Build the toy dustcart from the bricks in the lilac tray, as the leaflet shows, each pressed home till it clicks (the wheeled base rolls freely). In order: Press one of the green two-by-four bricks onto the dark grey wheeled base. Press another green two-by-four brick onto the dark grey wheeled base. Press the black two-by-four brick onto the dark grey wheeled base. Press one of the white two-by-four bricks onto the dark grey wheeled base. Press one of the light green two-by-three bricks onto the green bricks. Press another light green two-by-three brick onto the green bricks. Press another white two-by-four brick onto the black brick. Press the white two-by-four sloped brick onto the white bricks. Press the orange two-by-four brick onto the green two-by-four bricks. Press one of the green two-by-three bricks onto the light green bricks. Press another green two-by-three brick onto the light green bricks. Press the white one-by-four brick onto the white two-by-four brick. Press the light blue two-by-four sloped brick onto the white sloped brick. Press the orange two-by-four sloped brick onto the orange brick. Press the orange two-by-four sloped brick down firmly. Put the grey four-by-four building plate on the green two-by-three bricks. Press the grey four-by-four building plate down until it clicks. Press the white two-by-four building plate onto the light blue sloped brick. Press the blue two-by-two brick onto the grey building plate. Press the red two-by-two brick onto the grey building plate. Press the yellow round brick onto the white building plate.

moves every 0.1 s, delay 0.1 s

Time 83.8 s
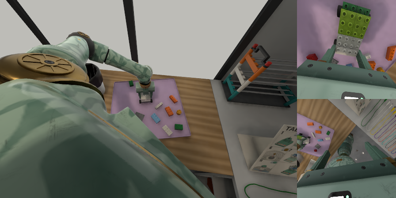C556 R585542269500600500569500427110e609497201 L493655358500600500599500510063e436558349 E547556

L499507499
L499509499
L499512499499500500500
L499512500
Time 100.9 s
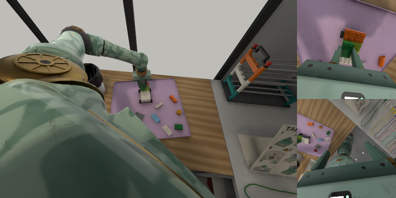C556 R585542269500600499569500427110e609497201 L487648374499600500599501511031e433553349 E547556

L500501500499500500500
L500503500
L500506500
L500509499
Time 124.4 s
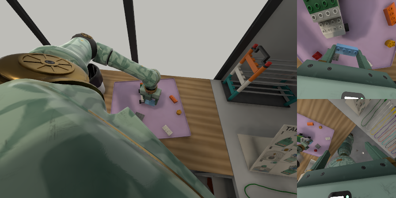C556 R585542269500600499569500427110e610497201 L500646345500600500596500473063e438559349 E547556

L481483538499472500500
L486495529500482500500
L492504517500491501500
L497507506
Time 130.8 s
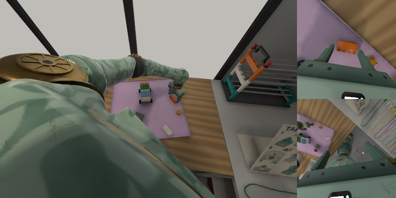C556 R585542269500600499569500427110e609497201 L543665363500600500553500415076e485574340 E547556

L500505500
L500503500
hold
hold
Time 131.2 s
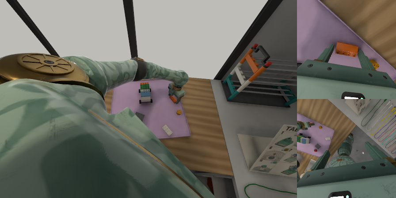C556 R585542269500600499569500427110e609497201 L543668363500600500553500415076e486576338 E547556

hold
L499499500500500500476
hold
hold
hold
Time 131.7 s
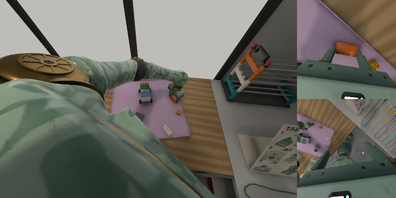C556 R585542269500600499569500427110e609497201 L543668363500600500553500415063e486576338 E547556

L500496500
L500489500
L495480502500497500500
L486472505500492500500
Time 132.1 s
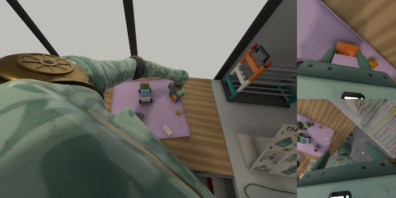C556 R585542269500600499569500427110e609497201 L543665363500600500553500415063e485575339 E547556

L473468511500484500500
L459469517499475500500e456476522
L450470521499469500500
L447473521499465501500
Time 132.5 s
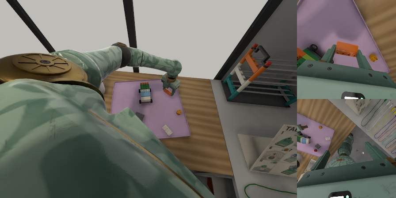C556 R585542269500600499569500427110e609497201 L529652369501600501575500434063e470567348 E547556

L446474522499463501500
L445474523499463500500
L445477523500466500500
L444481523500469500500
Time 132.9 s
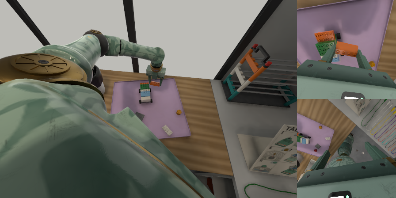C556 R585542269500600499569500427110e609497201 L506640378500600500598500481063e448557352 E547556

L455493518499477500500
L474509511499488501500
L490517505500496501500
L498513501
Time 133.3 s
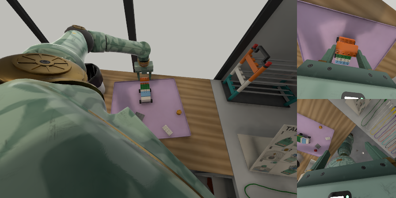C556 R585542269500600500568500427110e610497201 L490640385500600499600500509063e436553350 E547556

L500507500
hold
hold
hold
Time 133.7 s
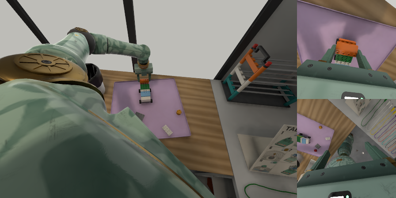C556 R585542269500600499569500427110e609497201 L490643385500600500600500509063e437555350 E547556

hold
hold
L499499499
hold
hold
L500500500
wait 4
L501506499500499500500
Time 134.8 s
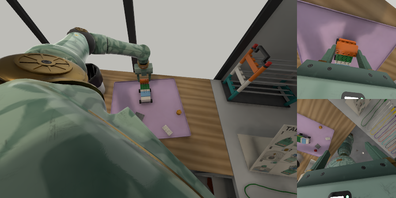C556 R585542269500600499569500427110e609497201 L490643385500600500600500509063e437555350 E547556

L501512498
L501513497
L500510497
L499507498
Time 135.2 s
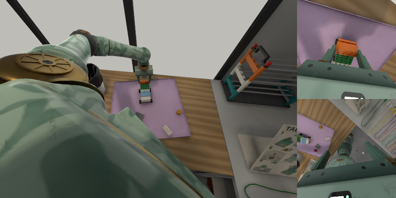C556 R585542269500600499569500427110e609497201 L490647384500600500599500510063e438557350 E547556

L500504499
L500502500
L500501500
hold
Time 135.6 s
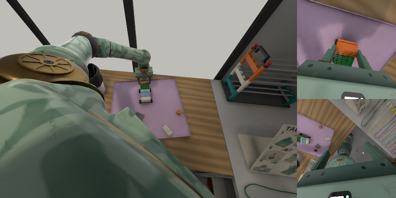C556 R585542269500600499569500427110e609497201 L490649384500600500599500510063e439558349 E547556

L500501499
hold
L500501500500499500500
hold
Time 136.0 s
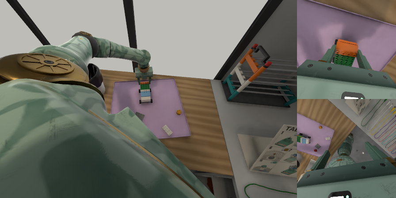C556 R585542269500600500569500427110e609497201 L490649384500600500599500510063e439558350 E547556

hold
hold
L500500499500500500510
hold
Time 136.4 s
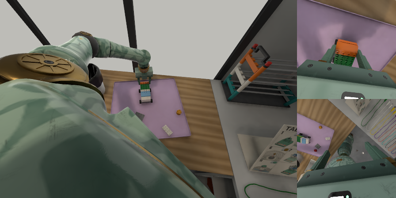C556 R585542269500600500569500427110e610497201 L490649384500600500599500511063e439558350 E547556

L500498500
L500495500
L500487500500498500500
L500482499500493500500e495488502
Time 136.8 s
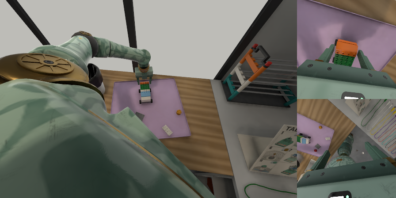C556 R585542269500600499569500427110e609497201 L490649384500600500599500511073e439557349 E547556

L500484496501482500500
L501490492500471499500
L501495491500465499500
L501497491500464499500
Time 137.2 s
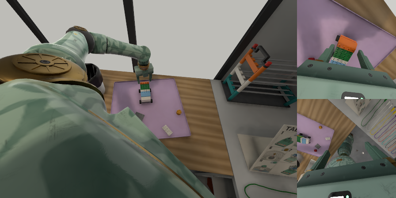C556 R585542269500600499569500427110e609497201 L490643382500600501593500536073e436553350 E547556

L501499491501464500500
L500499492501464500500
L501500492501464500500
L501500491500464500500
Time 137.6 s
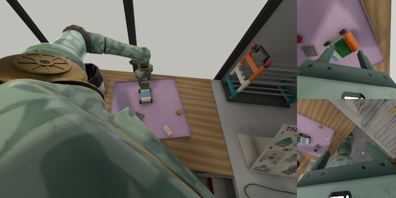C556 R585542269500600499569500427110e609497201 L491642378500600502561498579073e434553349 E547556

L501501490500464499500
L500502491501465500500
L500504492501470500500
L500505494500477500500
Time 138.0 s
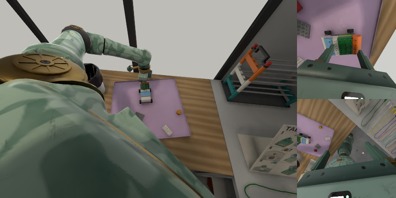C556 R585542269500600499569500427110e609497201 L491642375499600503512497599073e434553349 E547556

L500504497500486500500
L500502499
L500501499500499500500
hold
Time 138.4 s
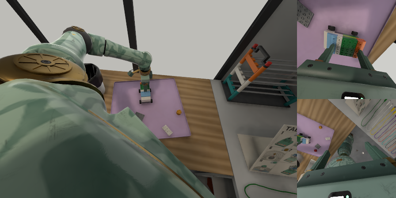C556 R585542269500600499569500427110e609497201 L492644373498600503489497599073e434554349 E547556

hold
hold
L500502499500500499500
L500504499
L499505499499500499500e502499501
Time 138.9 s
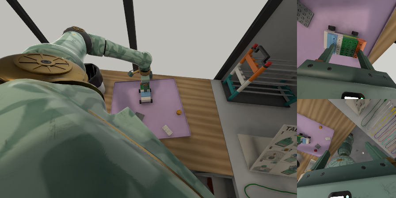C556 R585542269500600499569500427110e609497201 L492645373499600503489497599073e434554349 E547556

L500506499498500499500
L500509499496500499500
L500513499494500499500
L500514499494500500500
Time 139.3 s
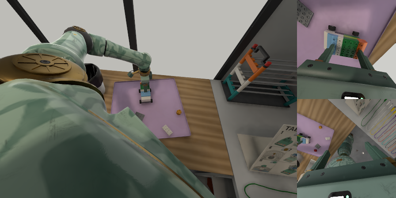C556 R585542269500600500569500427110e610497202 L492646374500600502489498599073e435554350 E547556

L500514498
L500515497497500500500
L500513496498500500500
L499506497
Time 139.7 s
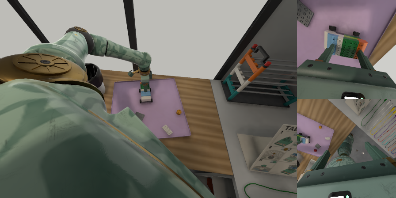C556 R585543269500600500569500427110e610497202 L492646374500600500489500599073e436554351 E547556

L499499498499500500500
L500497499
L500497499500500499500
hold
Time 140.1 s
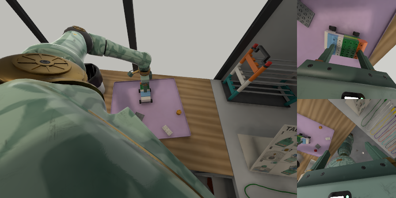C556 R585542269500600499569500427110e609497201 L491646372499600500489500599073e435553349 E547556

hold
L499492497499501500503
L498484492500503500500
L495483479500506500500
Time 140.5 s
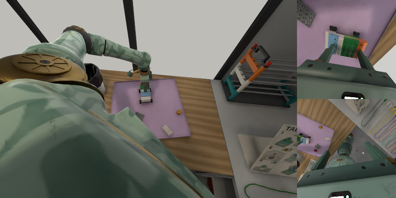C556 R585542269500600499569500427110e609497201 L491644372500600500489500599076e434553349 E547556

L491489465500509501500
L488499452500513501500
L487509444500517500500
L487515442499519500500
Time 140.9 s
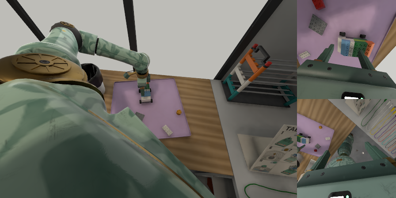C556 R585542269500600499569500427110e609497201 L488640358499600500503500600076e427550347 E547556

L486519442499519500500
L487527447500517500500
L489534454500514500500
L493534471500509500500
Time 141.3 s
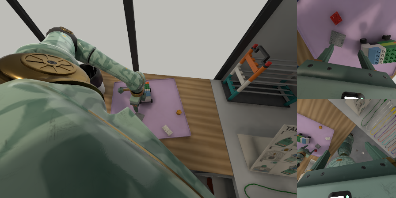C556 R585542269500600499569500427110e609497201 L483648334500600500530500595076e424553345 E547556

L498529488500505500500e512515501
L500519498
L500510501
L499504500
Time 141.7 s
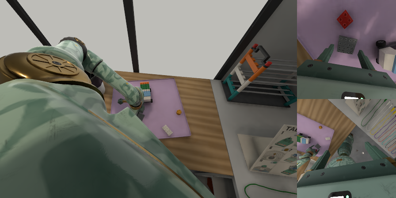C556 R585542269500600499569500427110e609497201 L481660326500600500539500592076e429560345 E547556

hold
hold
hold
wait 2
L501505499
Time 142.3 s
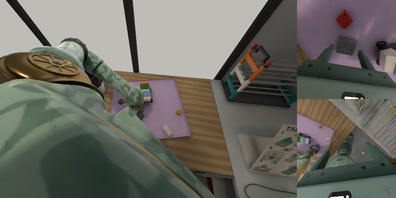C556 R585542269500600499569500427110e609497201 L481661326500600500538500592076e429561345 E547556

L502510498
L501513499
L500513500
L500510499
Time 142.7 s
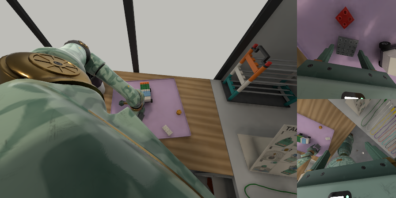C556 R585542269500600499569500427110e609497201 L482665326500600500538500592076e431563345 E547556

L500506500
hold
hold
L499500499
